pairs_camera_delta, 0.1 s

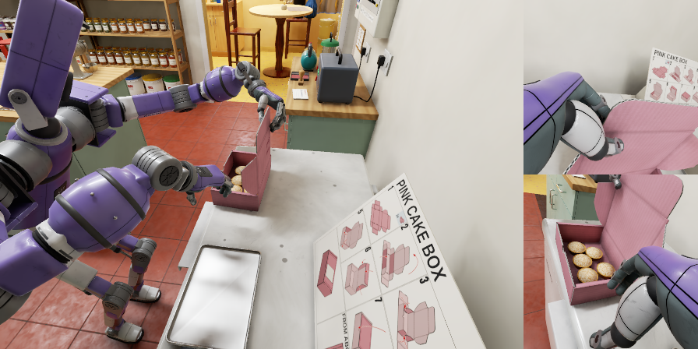R -146 52 691, -12 61 78, 78 -42 45, 63, tips 15 8 125, 21 86 125, 4 86 126, -13 86 121. L 22 -155 810, -15 95 -26, -98 -10 19, 12, tips 15 -32 125, 21 -57 126, 4 -61 125, -13 -55 122. Base. Camera 593, 0 -78 -63

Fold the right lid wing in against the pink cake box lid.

R: position x=+12 y=+3 z=-15 rotation rx=+7.8 ry=+6.4 rz=+12.8 grip=+1 thumb thumb_x=-1 thumb_y=-1 thumb_z=+0 index index_x=+0 index_y=+0 index_z=+0 middle middle_x=+0 middle_y=+0 middle_z=+0 ring ring_x=+0 ring_y=+0 ring_z=+0 | L: position x=+0 y=+0 z=+0 grip=-9 thumb thumb_x=+0 thumb_y=-6 thumb_z=+0 index index_x=+0 index_y=+5 index_z=+0 middle middle_x=+0 middle_y=+4 middle_z=+0 ring ring_x=+0 ring_y=+4 ring_z=+0 | base forward=+0 left=+0 turn_left=+0.0
